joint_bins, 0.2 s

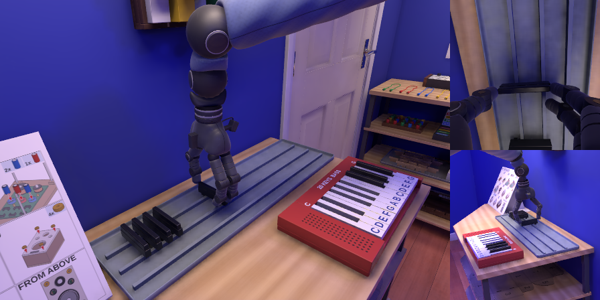R joints 107 13 -117 77 -69 18 -21, 910 -25 51, 5 0 -100, -100 8 -5, 85, tips 0 -58 177, 15 51 178, -15 47 178. Torso joints 577. Base. Camera 442 356 438, 66 -61 -43, -69 -72 -3

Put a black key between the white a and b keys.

130 128 129 129 126 129 128 82 128 137 127 128 121 127 128 121 126 128 128 128 128
